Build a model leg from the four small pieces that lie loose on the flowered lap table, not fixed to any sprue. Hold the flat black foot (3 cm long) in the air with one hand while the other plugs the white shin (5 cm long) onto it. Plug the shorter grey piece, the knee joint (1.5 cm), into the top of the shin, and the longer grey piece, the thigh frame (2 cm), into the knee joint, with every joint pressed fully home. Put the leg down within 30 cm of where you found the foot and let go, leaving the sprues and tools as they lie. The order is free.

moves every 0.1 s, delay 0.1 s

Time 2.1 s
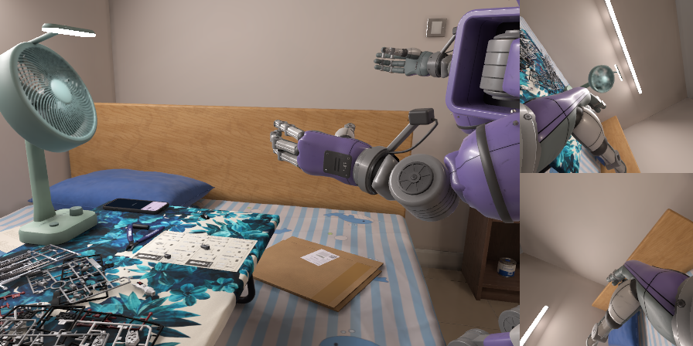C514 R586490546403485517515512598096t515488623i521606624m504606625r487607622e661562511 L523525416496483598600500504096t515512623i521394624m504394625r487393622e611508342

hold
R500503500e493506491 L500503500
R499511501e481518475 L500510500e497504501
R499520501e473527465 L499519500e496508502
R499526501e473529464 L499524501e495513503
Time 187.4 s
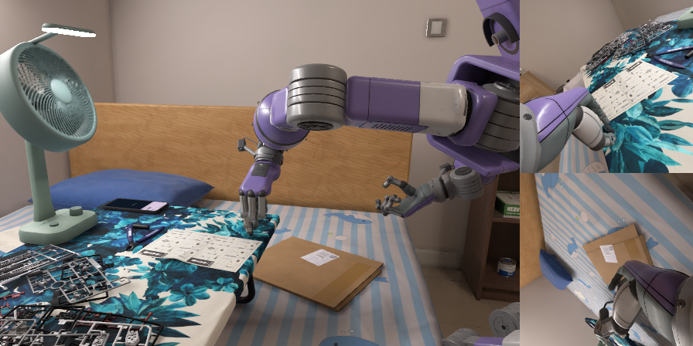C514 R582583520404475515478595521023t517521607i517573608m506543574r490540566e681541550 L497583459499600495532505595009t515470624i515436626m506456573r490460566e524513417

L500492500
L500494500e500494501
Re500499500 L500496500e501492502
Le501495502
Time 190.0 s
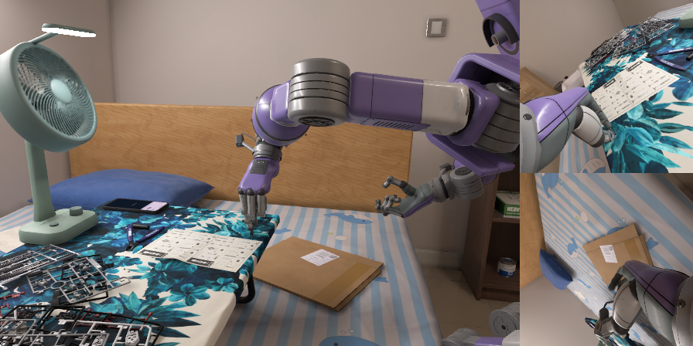C514 R582583520404475515478595521023t517521607i517573608m506543574r490540566e681541550 L497582458500600500531500595000t515465625i516446626m506456574r490460566e524511415

Lt501490497m500500497r500500497
Lm500500497r500500497
L500499500i501509497m500500497
L500498500m500500497r500500497
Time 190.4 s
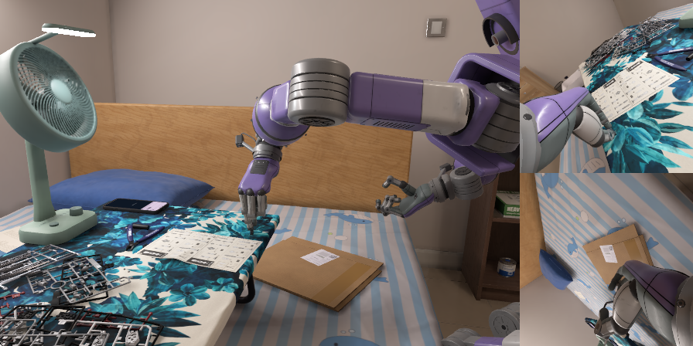C514 R582583520404475515478595521023t517521607i517573608m506543574r490540566e681541550 L497582458500600500531500595000t515464624i516446626m506456570r490460562e524511415

L500496500
L500494500i502510497m500500497r500499497
L500490500
L500486500
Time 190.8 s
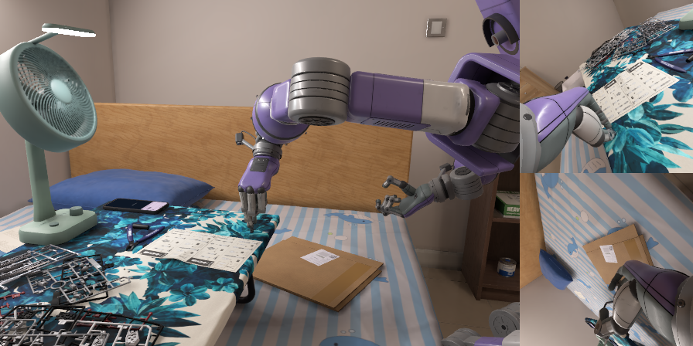C514 R582583520404475515478595521023t517521607i517573608m506543574r490540566e681541550 L497580458500600500531500595000t515464624i516446626m506456567r490460559e524511415

L500481504500503500500m500500497r500499498e502488501
L499476509500508500500e503480505
L499475516500515500500e504476508
L498476523500520500500e505475511
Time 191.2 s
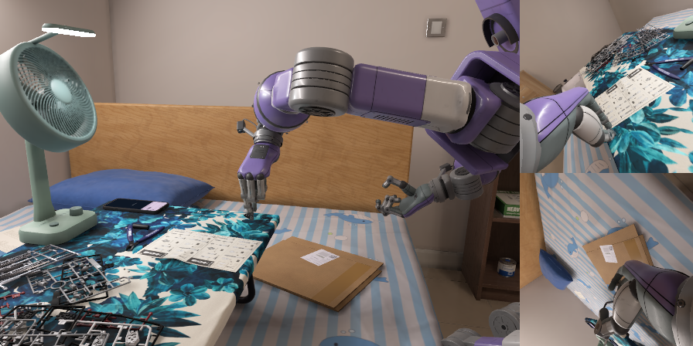C514 R582583520404475515478595521023t517521607i517573608m506543574r490540566e681541550 L497572460500600500536500593000t515464624i517446626m506456564r490458557e525506415

L497479527500524500500
L497483528500525500500
L497489528500525500500t502492498m500499500r500499499
L497494529501525500500
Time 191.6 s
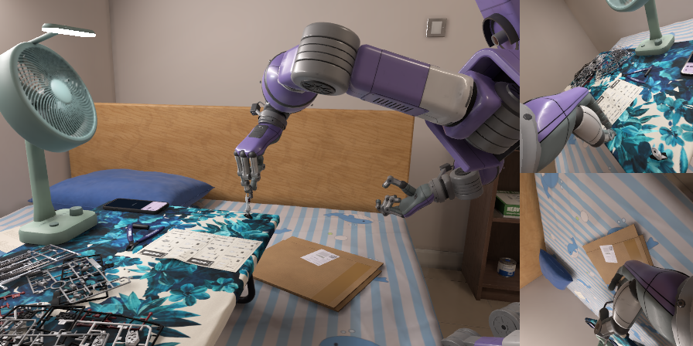C514 R582583520404475515478595521023t517521607i517573608m506543574r490540566e681541550 L496564469501600500561500580000t515464624i517446626m506456563r490458556e527498419

L498499527501524500500
L498501525500522501500
L498503521501519501500
L498504517501515500500
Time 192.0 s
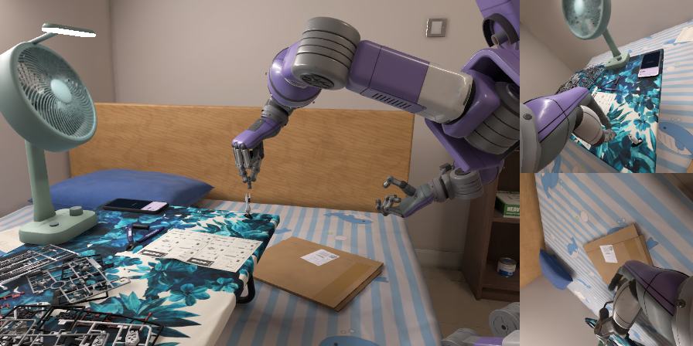C514 R582583520404475515478595521023t517521607i517573608m506543574r490540566e681541550 L494562482500600500587500550000t516464624i517446626m506455563r490457555e527496422

L499507510501509500500
L500508504500504500500
L500507500
L499504500
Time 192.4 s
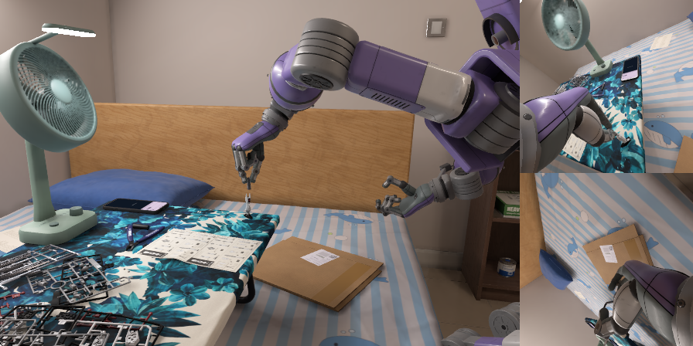C514 R582583520404475515478595521023t517521607i517573608m506543574r490540566e681541550 L494565487500600500594500535000t516464624i517446626m506455563r490457555e527496424

hold
L500500500t502491497i501509497
hold
hold
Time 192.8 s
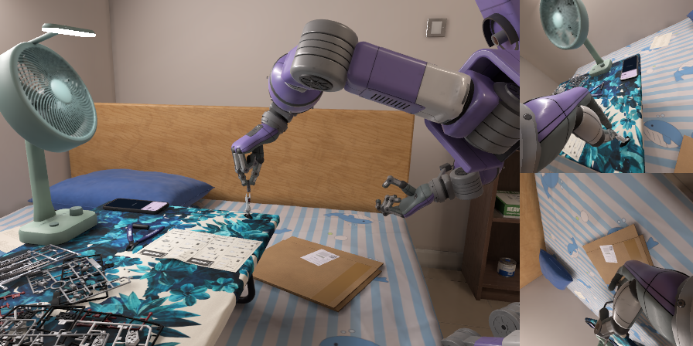C514 R582583520404475515478595521023t517521607i517573608m506543574r490540566e681541550 L494566487500600500594500535000t516464624i517446626m506455563r490457555e527497424

hold
hold
hold
L501500500500500503500
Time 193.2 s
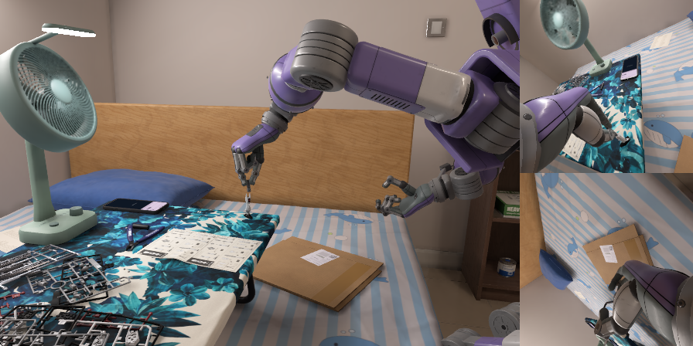C514 R582583520404475515478595521023t517521607i517573608m506543574r490540566e681541550 L494566487500600500593500535000t516464624i517446626m506455563r490457555e527497424

L501500499500501506500
L501500499499501507500
L501501499499500506500
L501502500499500503500
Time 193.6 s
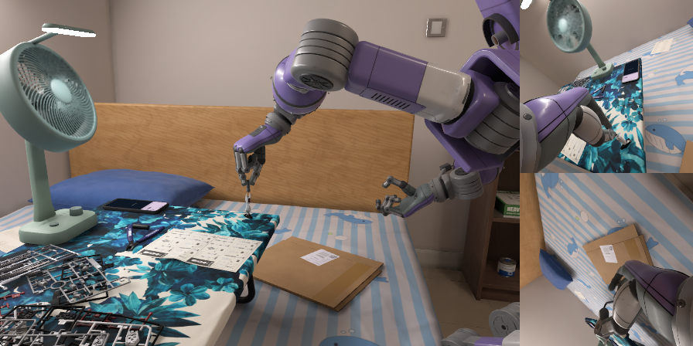C514 R582583520404475515478595521023t517521607i517573608m506543574r490540566e681541550 L494566487493600500594506535000t516464624i517446626m506455563r490457555e527496424

L500503500
L500503500
L500503500
L500503500
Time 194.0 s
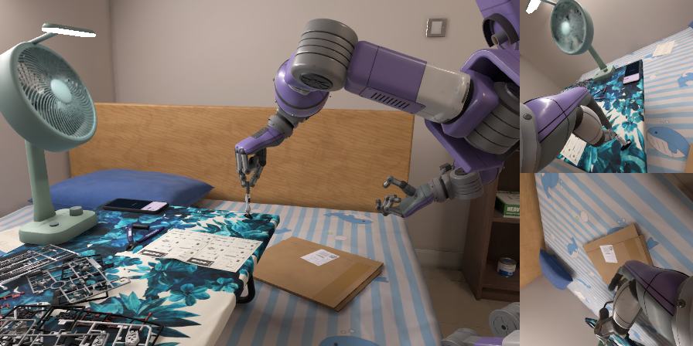C514 R582583520404475515478595521023t517521607i517573608m506543574r490540566e681541550 L494567487491600499593509535000t516464624i517446626m506455563r490457555e527496425

hold
L500501500
L500501500
hold
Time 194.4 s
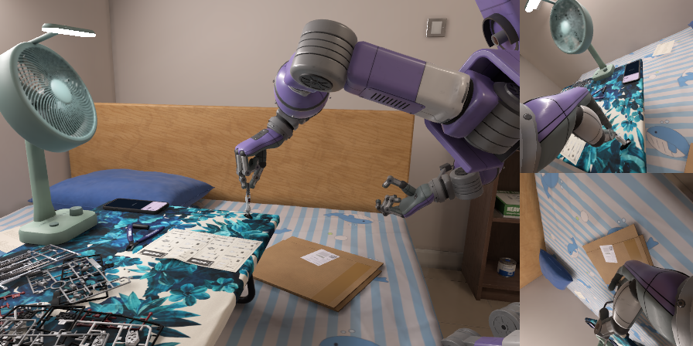C514 R582583520404475515478595521023t517521607i517573608m506543574r490540566e681541550 L494568487491600499593509535000t516464624i517446626m506455563r490457555e527497425

hold
hold
L500501501
L500502501499501501500
L500502500
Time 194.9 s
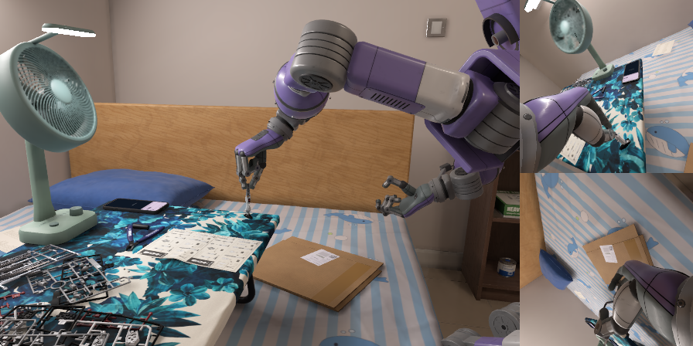C514 R582583520404475515478595521023t517521607i517573608m506543574r490540566e681541550 L494568487491600499593509535000t516464624i517446626m506455563r490457555e527497425

L501502500
L500502500
L500502500
hold
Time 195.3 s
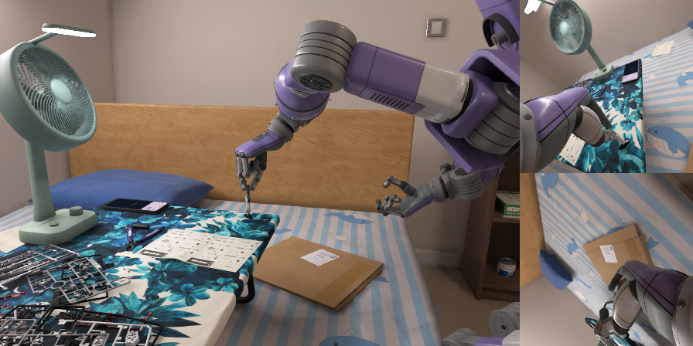C514 R582583520404475515478595521023t517521607i517573608m506543574r490540566e681541550 L494569487490599498594510534000t516464624i517446626m506455563r490457555e527497426

L500501500
L500501500
hold
hold
